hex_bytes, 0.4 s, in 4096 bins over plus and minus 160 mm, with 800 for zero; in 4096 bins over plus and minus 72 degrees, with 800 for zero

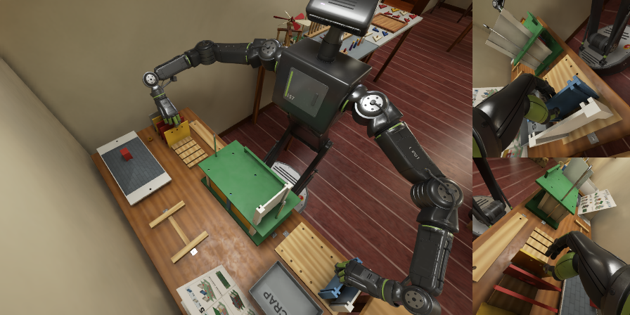R -282 787 759, 2 100 0, 64 -1 -76, 16, tips 15 31 125, 23 62 125, 6 63 125, -10 40 66, -21 39 60. L 409 824 80, -11 99 -7, 65 2 -76, 20, tips 15 -29 124, 24 -64 125, 7 -65 125, -10 -40 66, -21 -39 60. Base. Camera 939, 3 82 57, 100 -4 0

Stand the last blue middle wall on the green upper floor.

800800800800800800D37800800800800800800800800800800800800800800800800800800800800800EB58017A68017FB86580280085E802800800800800800800800800800
